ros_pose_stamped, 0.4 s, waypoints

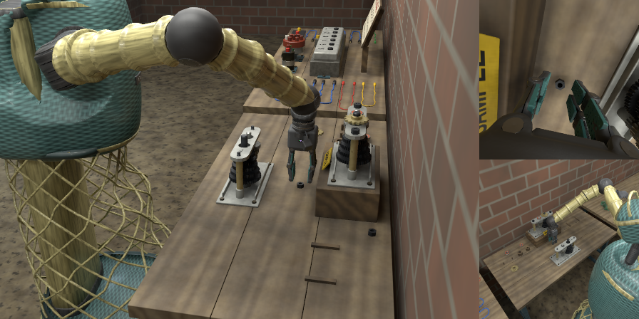R 712 -183 47, -1 0 -100, -99 16 1, 42. Base. Camera 663 -1577 784, -8 89 -44, 100 8 -3
pose: {position: {x: 0.7123, y: -0.1834, z: 0.0475}, orientation: {x: 0.648, y: -0.762, z: -0.004, w: 0.003}}
gripper: {position: 0.0417}
base: {forward: 0.0000, left: 0.0000, turn_left: 0.000}

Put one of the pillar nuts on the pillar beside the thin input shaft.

pose: {position: {x: 0.7107, y: -0.1818, z: 0.0236}, orientation: {x: 0.590, y: -0.807, z: -0.005, w: 0.002}}
base: {forward: 0.0001, left: 0.0000, turn_left: 0.000}
